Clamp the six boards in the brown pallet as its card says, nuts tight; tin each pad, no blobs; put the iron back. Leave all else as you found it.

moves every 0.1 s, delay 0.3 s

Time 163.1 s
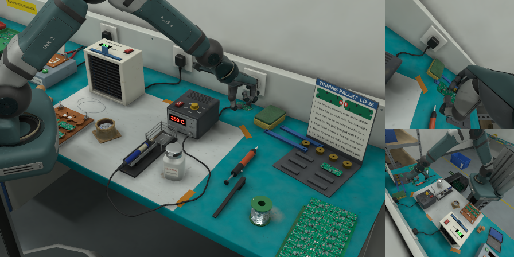C536 R535697545511598486583499555009t517529606i518563607m506544567e443588510

R453493523502495502500
R453493523501494502500
R452493524501493502500
R453493524501493502500
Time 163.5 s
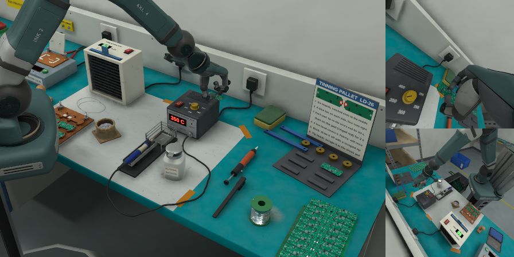C536 R514694555510599489579499561009t517530606i518563608m506544566e431580511

R453493524501493502500
R454494524501492502500
R458495521501493502500
R467496517501495502500
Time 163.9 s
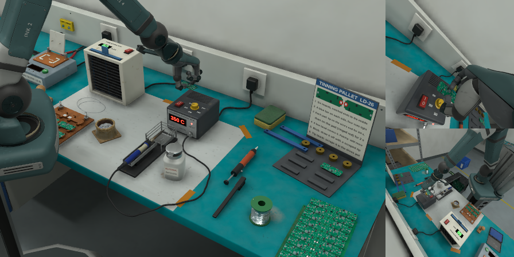C536 R494691564509599491572499569009t517530606i518563608m506544566e420575511

R478497512501496501500
R490498507
Ri500497499m500500501
R499500501500500501500
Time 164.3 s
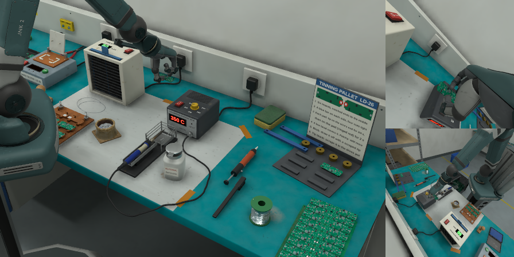C536 R480689571509599493566500575009t517530606i518563608m506544566e413573510

hold
Rm500500501
hold
B493500502
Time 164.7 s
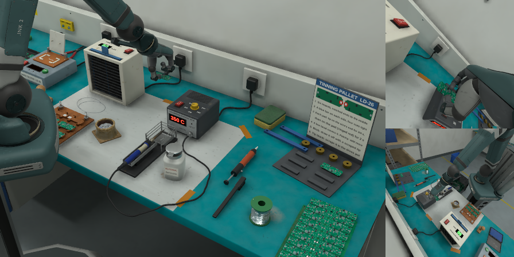C536 R479689571508599493565500576009t517530606i518563608m506544567e413572510

B482500505
B470500508
B459500512
R500500500 B449499515
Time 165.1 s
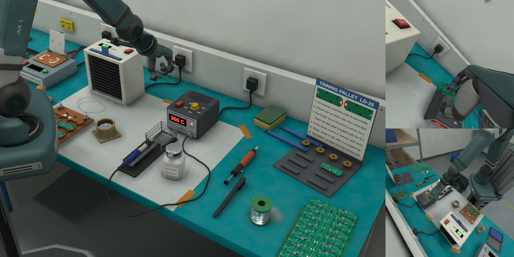C536 R476689571508599493565500576009t517530606i518563608m506544568e409573510

B442499517
B438499516
B437499515
B437499516
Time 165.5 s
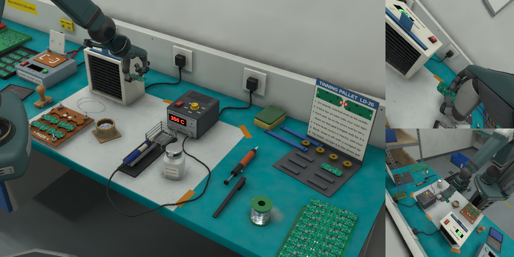C536 R451689569508599493562500579009t517530606i518563608m506544568e388573505

B441499515
B447499514
B455499511
B465500508
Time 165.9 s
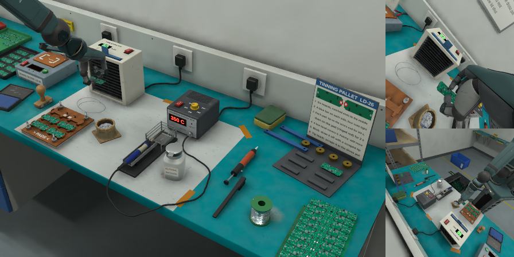C536 R421689564509599494558500581009t517530606i518563608m506544568e361573497

B477500505
B490500503
hold
hold
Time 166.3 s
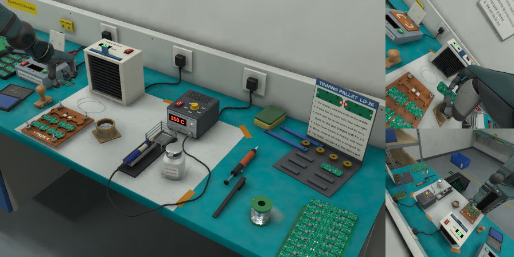C536 R404689560509599494556500583009t517530606i518563608m506544568e346573492

hold
hold
R501511501
R503523502
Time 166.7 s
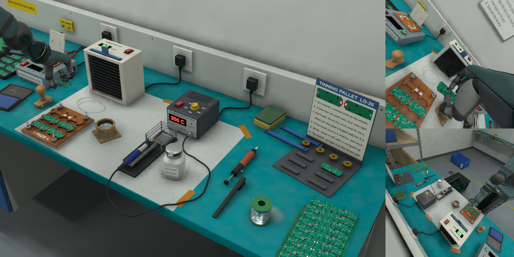C536 R404689561509599494556500583009t517530606i518563608m506544568e346573492

R505535503
R505543504
R505546504
R505543504500500499500
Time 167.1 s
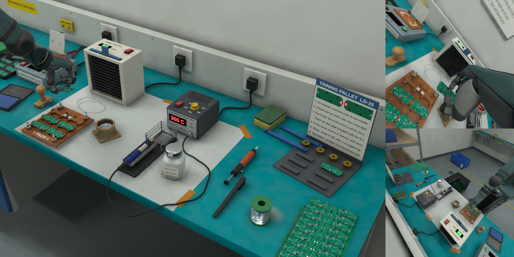C536 R405698561509599494556500583009t517530606i518563608m506544568e351576498

R505534503
R503524502
R501512500
hold
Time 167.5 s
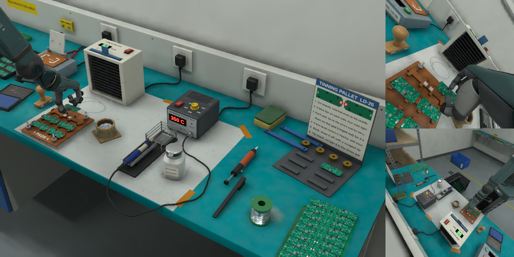C536 R407716563509599494556500583009t517530606i518563608m506544568e361586509

R500500500
hold
hold
hold
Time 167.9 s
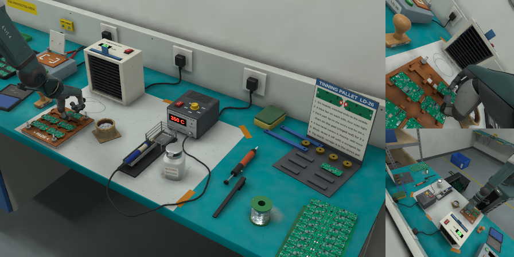C536 R407719563509599494556500583009t517530606i518563608m506544568e363588511

R500505501501502501500
R500510503503504502500
R501512503503504501500
R501510501502502501500
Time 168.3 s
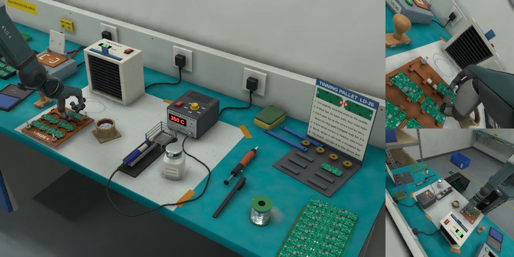C536 R407720563509599495557500582009t517530606i518563608m506544568e364588512

R500508500
R500506500i501498499m500500501
Rt500500499
R500505499
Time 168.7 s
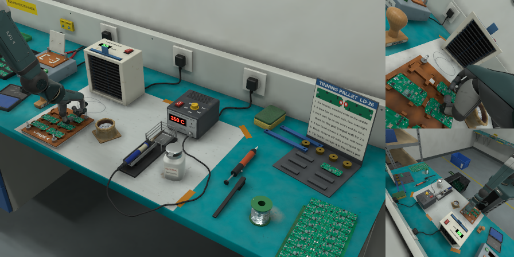C536 R408724565507600497560498580009t517530606i518563608m506544568e366591514

Ri500498499
Rt500501500m500500502
hold
hold
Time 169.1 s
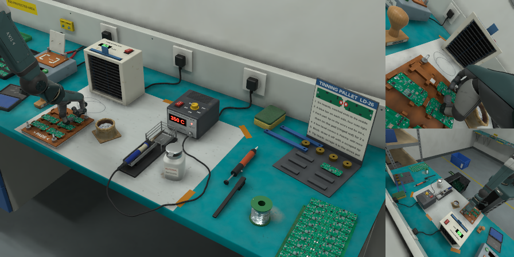C536 R408724565508600498559497581009t517530606i518563608m506544568e366592514

hold
Ri500499500m500501500
Rt500499500i500501500m500500499
Rt500497501i500503500m501500500
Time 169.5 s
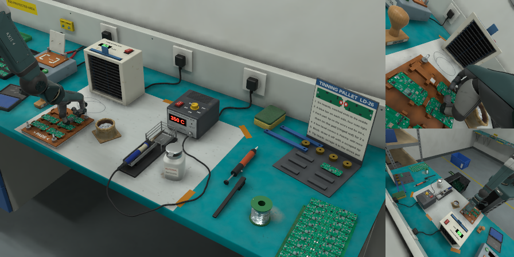C536 R408724565509600498559497581008t517530607i518563608m506543569e366592514

Rt500496500i500504500m501500500
Rm500500501
hold
hold
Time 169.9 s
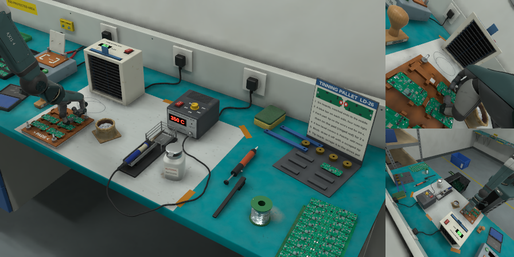C536 R408724565509600498559497581012t517527607i518565608m506543568e366592514

hold
R499498501
R498488500
R495484494499498500500
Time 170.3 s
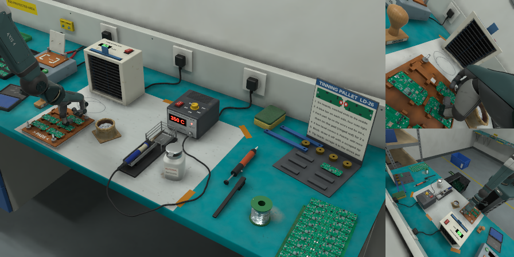C536 R408725564508600498559497580014t517526606i518567608m506543569e366592514

R489486484497496498500m500500502
R488492481496494497500m500500504
R489497482496494497500
R493500488m501501503
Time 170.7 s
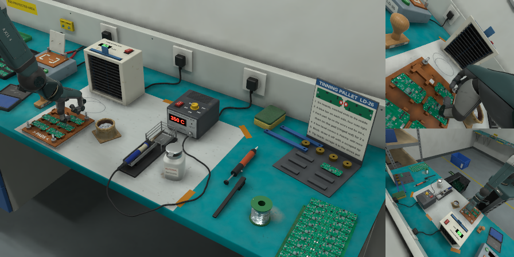C536 R405720561509600495557499582014t517526606i518567608m506543569e363587510

R497500495499499499500
hold
R500500500m500500501
R501500499
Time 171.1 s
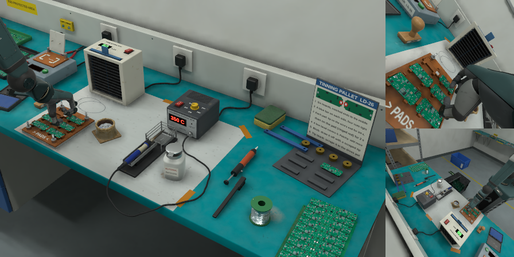C536 R402719556512599493552500585014t517526606i518567608m506543573e361585508

hold
R500500500
R500502500500501501500
R499507500501503502500
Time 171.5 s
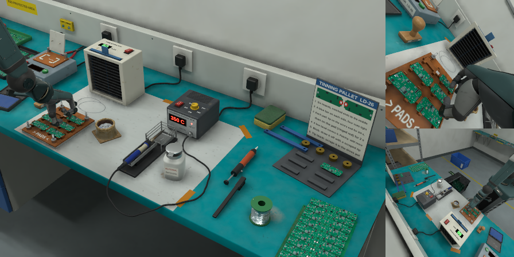C536 R402719555512599492552500585014t517526606i518567608m506543574e361585508

R499511499502504502500
R500512499502504502500i499500500
R500510499501503502500
R500508499
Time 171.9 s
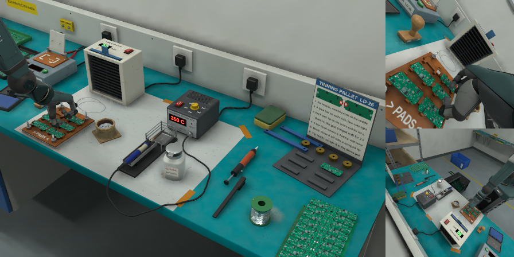C536 R402722555510599493555500583014t517526606i518567608m506543574e363587510

R500506500
hold
Ri500501500
Rt501505500i501495500
